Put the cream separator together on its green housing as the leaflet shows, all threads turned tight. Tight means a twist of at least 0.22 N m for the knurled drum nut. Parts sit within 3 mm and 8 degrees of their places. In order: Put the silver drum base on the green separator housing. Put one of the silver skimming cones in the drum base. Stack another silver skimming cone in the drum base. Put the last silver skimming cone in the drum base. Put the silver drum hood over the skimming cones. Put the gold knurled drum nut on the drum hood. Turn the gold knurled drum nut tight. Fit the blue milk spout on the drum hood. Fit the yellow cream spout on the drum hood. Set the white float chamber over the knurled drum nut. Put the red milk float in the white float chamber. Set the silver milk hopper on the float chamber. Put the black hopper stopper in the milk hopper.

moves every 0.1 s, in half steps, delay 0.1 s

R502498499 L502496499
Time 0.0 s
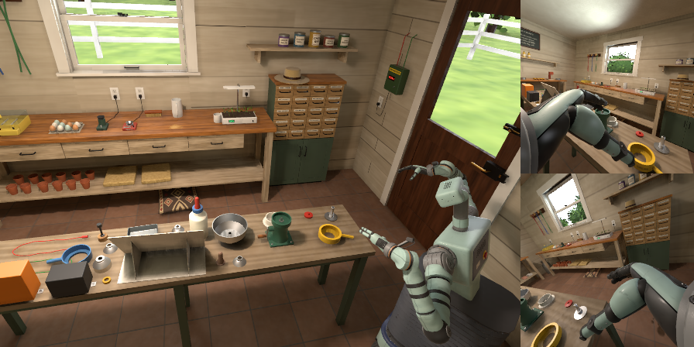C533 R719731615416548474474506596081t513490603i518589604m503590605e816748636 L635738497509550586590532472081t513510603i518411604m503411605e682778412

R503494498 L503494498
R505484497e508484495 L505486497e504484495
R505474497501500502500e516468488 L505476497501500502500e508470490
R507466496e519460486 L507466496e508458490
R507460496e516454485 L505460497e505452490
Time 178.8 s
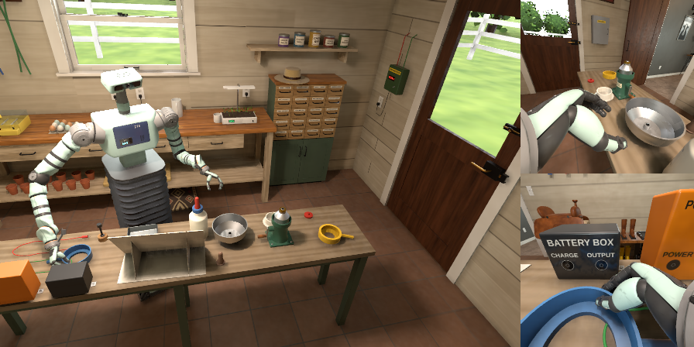C533 R278815504571570495490504401000t513532605i518544606m503545606e224736578 L444771619513566426401500484050t513492605i518430605m504429606e374764706

Rt504527486i499483491m501490495
R500492500
R500468500500506500500t504525487
R501440497500514500500
R500418493500528500500i499485492
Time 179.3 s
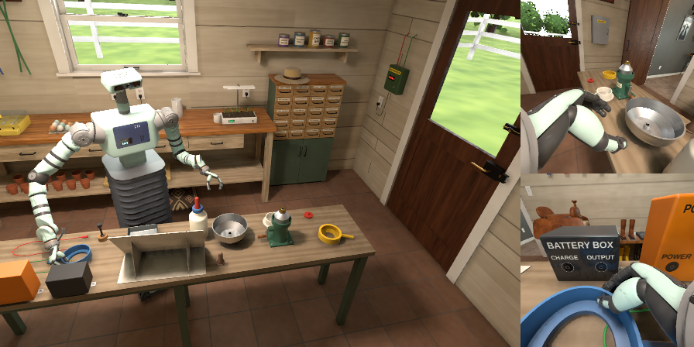C533 R278813503571571494488504401000t513534604i517543604m504544605e223735579 L444771619512566426401500484050t513492605i518430605m504429606e374764706

R500404488500538500500e473504548
R499398484499544498500e486512542
R500400481499546498500
R497404481500542500500
R499410479500540500500
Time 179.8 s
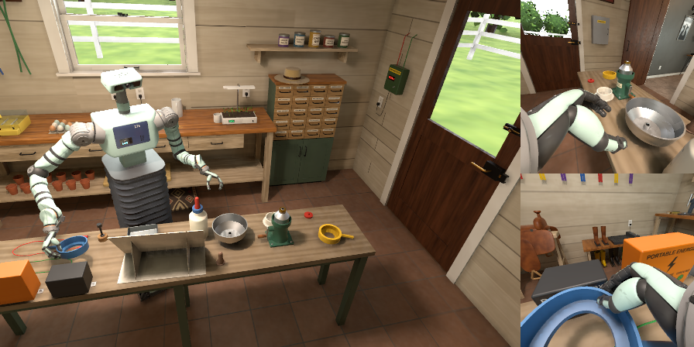C533 R277788499564571470454504411000t512534604i518542604m504544605e217736589 L444771619513566426401500484050t513492605i518430605m504429606e374764706

R501420483500538500500t505526486m500489494
R502428485500532500500e528522487
R503440486499526498500e526516481
R503452489499522498500e524514482
R501472494500512500500
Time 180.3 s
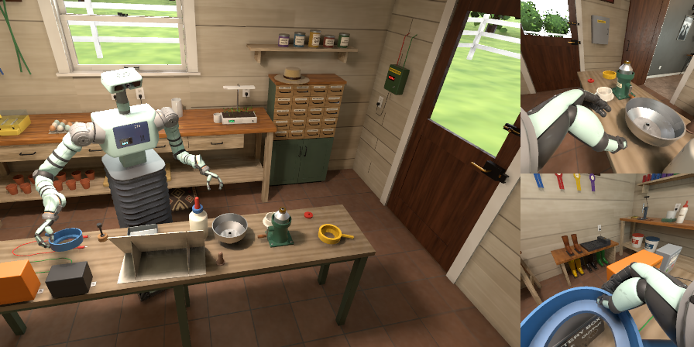C533 R275767493552570451428504430000t513534604i518542604m506544605e223742588 L444771619513566426401500484050t513492605i518430605m504429606e374764706

hold
Rt505526486i498486493m499488493
hold
R501496502
R503492501508500502500m503491495
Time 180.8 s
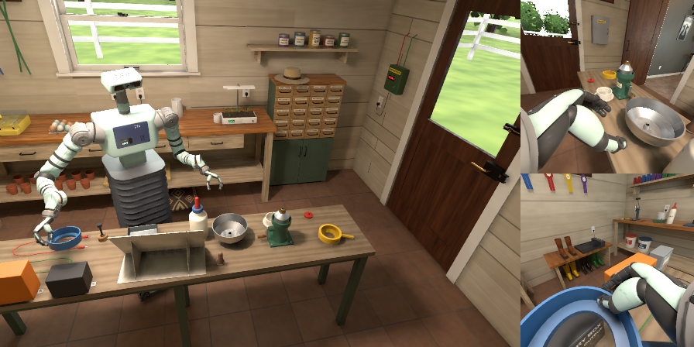C533 R275764492549570448425504434000t513534604i519543604m501543605e224743587 L444771619513566426401500484050t513492605i518430605m504429606e374764706

R503488501515500502500
R500486500517500501500
R500486500515500502500
R500488500514500503500
R501488502513500501500
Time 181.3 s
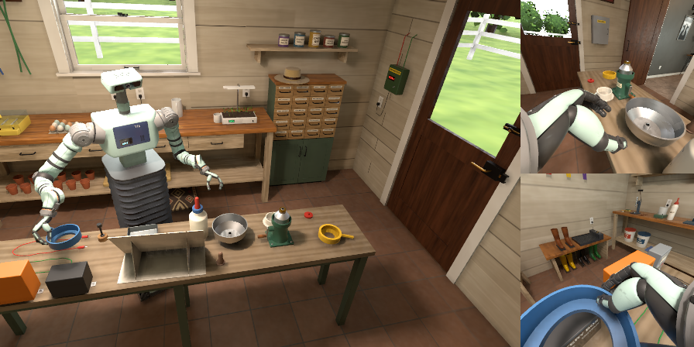C533 R275763492548577457425511435000t514534604i519543604m503544605e225741582 L444771619512566426401500484050t513492605i518430605m504429606e374764706

R501492502
hold
hold
hold
hold
B500503499
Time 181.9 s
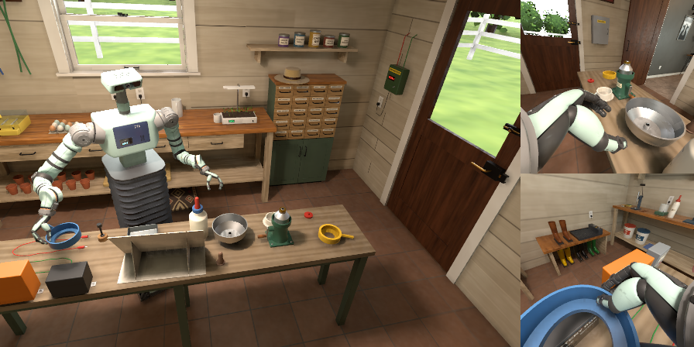C533 R276762492547579461425514436000t514534604i519543604m503544605e226740580 L444771619512566426401500484050t513492605i518430605m504429606e374764706

B500507498
Ri497485492m502490494 B500510497
B500514496
B500517495
B500520494
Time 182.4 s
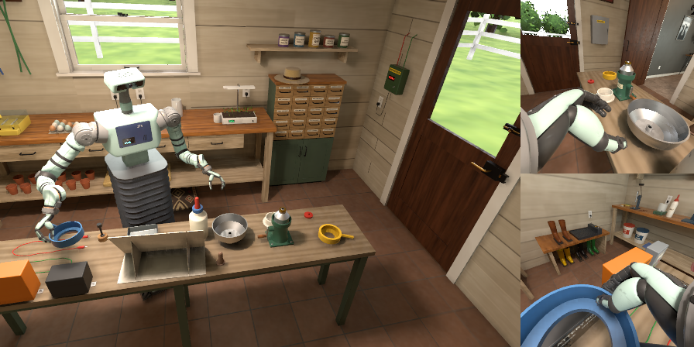C533 R278762496547579461424514437000t514534604i518543604m507544605e229740584 L448771620512566426401500485050t513492605i518430605m504429606e379764708

B500524493
B500527492
B500530491
B500534490
Rm497489494 B500537489
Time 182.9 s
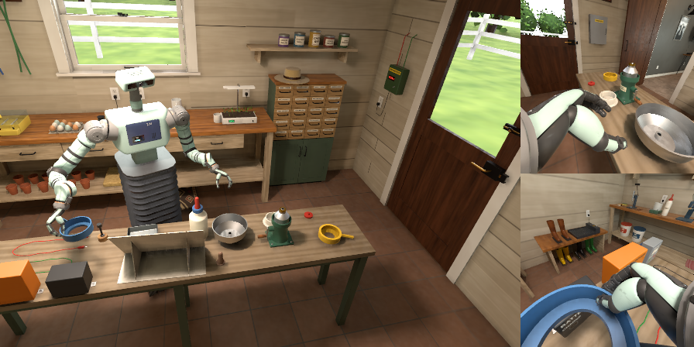C533 R285762505546579459422514439000t514534604i518543604m507544605e238740594 L459771625509566425401500488050t513492605i518430605m504429606e391764714

B500540488
B500542487
B500545486
B500548485
B500551485
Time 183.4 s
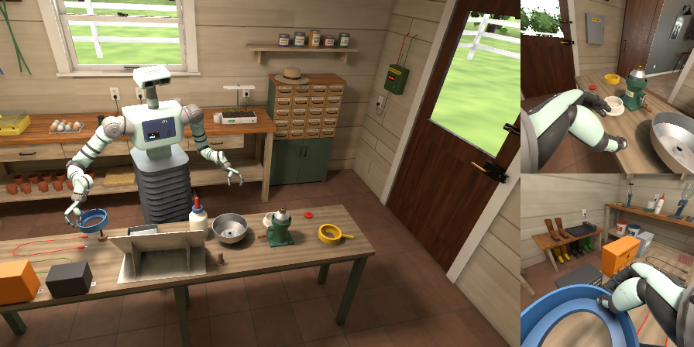C533 R296762521544579457419514443000t514534604i518543604m506544605e253740611 L476771632506566425400500493050t513492605i518430605m504429606e412764724

B500553484
B500556483
B500558483
B501560482
B501562481
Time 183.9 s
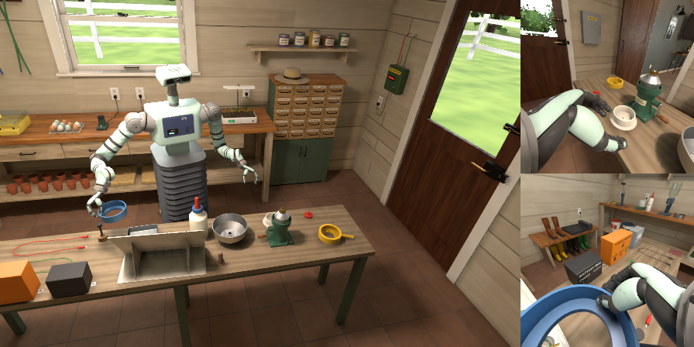C533 R313762541541579454415514448000t514534604i518543604m506544605e275740633 L500771640501566425400500499050t513492605i518430605m504429606e441764736

Rt505526486i499486493m498488493 B500564481
B500565480
B501567480
B501569480
B501570479
